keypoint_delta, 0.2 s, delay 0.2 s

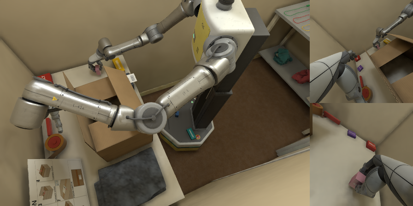R -410 1040 872, 1 100 0, -98 1 -21, 23, tips 15 29 134, 25 68 136, 7 68 136, -11 67 131. L -377 657 320, 1 100 0, 47 0 -88, 104, tips 6 39 114, 25 -142 112, 6 -142 112, -11 -143 108. Base. Camera 1886, 2 87 49, 100 -2 0

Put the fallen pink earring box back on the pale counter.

R500529500485500498513499504t503518495i498489497m500496498r500497499 L500500500500500499499500499t500501499m500501501r500500500 B500500500
